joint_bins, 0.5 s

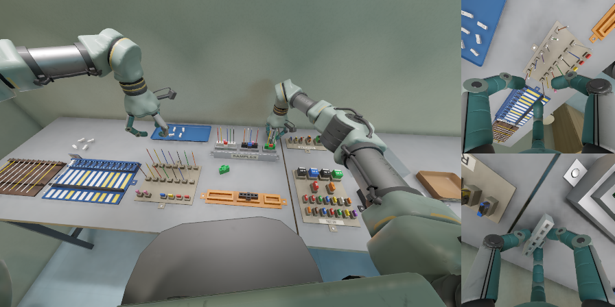R joints 79 23 -79 42 -135 103 81, 668 -267 30, 3 0 -100, 7 100 0, 30, tips 0 -23 147, 20 12 146, -20 11 147. L joints 112 35 -109 89 -104 102 -106, 543 212 204, 0 0 -100, -57 -82 0, 45, tips 0 31 133, 26 -15 133, -26 -15 133. Torso joints 308. Base. Camera 106 -7 561, 66 -6 -75, -9 -100 0

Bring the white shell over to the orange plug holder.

128 128 128 128 128 128 128 38 128 128 128 123 125 128 129 127 128 128 128 128 128 128 128 128 80 128 128 128 128 128 128 128 128 128 128 128 128 128
